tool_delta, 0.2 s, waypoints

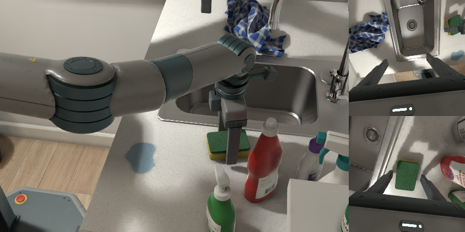R 101 807 730, 0 100 0, 10 0 -99, 92. L 72 584 1038, 0 100 0, -18 0 -98, 128. Camera 1001, -2 70 72, 100 3 0

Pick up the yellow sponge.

R500500502500500500500 L500500500500500500500
